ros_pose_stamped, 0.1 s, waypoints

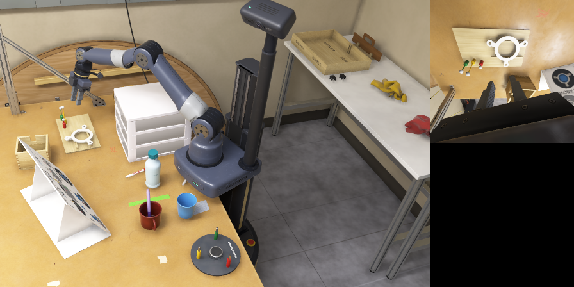R 375 -559 206, 32 0 -95, -5 100 -1, 34. Base. Camera 1075 1097 1407, -54 -56 -63, -76 64 9
pose: {position: {x: 0.3751, y: -0.5585, z: 0.2058}, orientation: {x: -0.023, y: 0.987, z: -0.002, w: 0.162}}
gripper: {position: 0.0344}
base: {forward: 0.0000, left: 0.0000, turn_left: 0.000}

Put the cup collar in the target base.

pose: {position: {x: 0.3618, y: -0.5684, z: 0.1723}, orientation: {x: -0.020, y: 0.987, z: -0.003, w: 0.160}}
base: {forward: 0.0003, left: -0.0008, turn_left: 0.000}
